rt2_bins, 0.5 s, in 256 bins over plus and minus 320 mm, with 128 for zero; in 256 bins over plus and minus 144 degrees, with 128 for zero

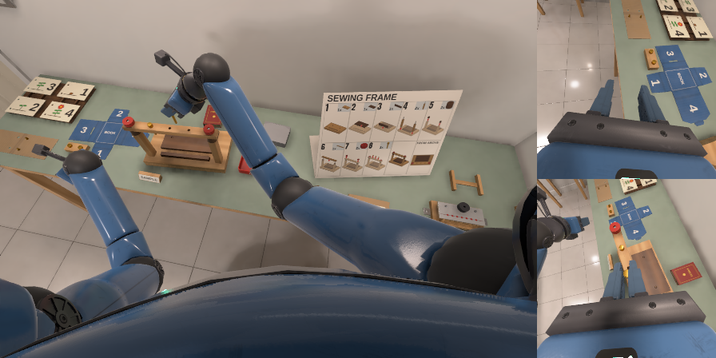R 606 206 288, 28 66 -70, 92 -40 -1, 13. L 553 555 127, 41 64 -65, 84 -54 0, 44. Base. Camera 94 -6 808, 45 -6 -89, -12 -99 0

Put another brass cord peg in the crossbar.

0 128 129 122 128 128 128 237 128 128 128 128 128 128 135 128 128 128
